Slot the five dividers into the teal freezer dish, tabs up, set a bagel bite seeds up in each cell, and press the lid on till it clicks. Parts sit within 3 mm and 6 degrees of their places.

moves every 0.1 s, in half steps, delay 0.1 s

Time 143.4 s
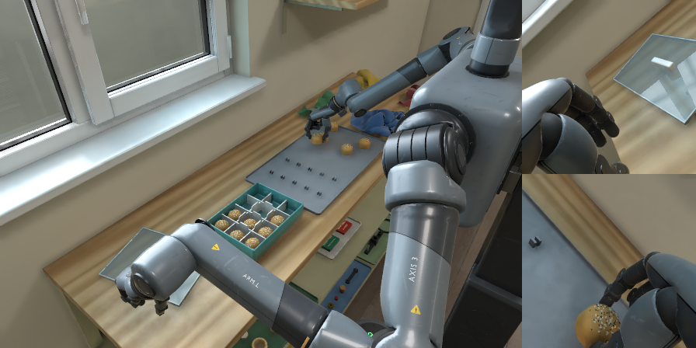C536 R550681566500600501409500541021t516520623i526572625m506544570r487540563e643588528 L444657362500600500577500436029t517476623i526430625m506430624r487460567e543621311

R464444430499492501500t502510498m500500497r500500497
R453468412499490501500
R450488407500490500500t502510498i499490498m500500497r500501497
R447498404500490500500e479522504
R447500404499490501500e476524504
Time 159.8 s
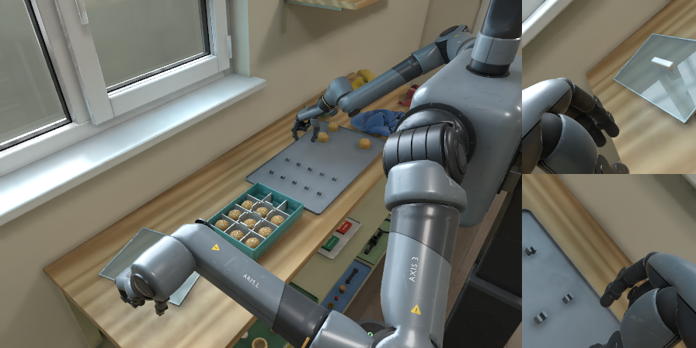C536 R538675552498600500406498535026t517517624i526575625m506544575r487540566e640587529 L444657361500600500577500436029t517476623i526430625m506430624r487460567e543621311

R561498591501514499500
R561500591500514500500
R560502589499514499500
R557504584500512497500e494480503
R549510572501510499500e490490504
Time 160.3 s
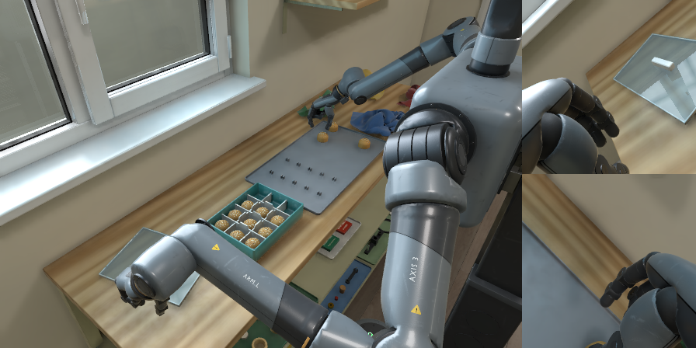C536 R556675578500600500412500547026t517517624i526575625m506544575r487540566e643580529 L444657362500600500577500436029t517476623i526430625m506430624r487460567e544621311

R538516558501510499500e487500504
R526524539501508499500
R516528523500506500500
R508520509
hold
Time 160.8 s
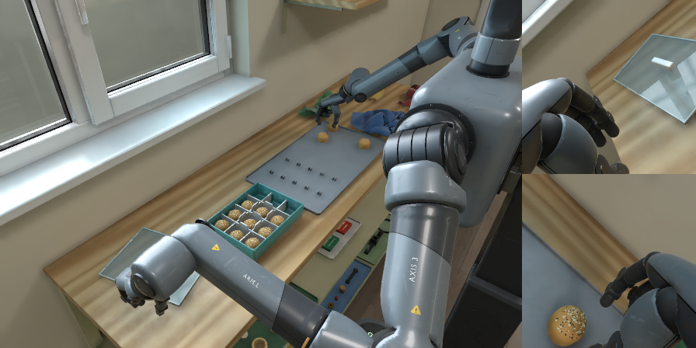C536 R562681587500600500415500553026t517517624i526575625m506544575r487540566e641581529 L444657362500600500577500436029t517476623i526430625m506430624r487460567e543621311

hold
R500500500
hold
hold
R489508488t500497500i500503500
R479518478t500496500i500504500
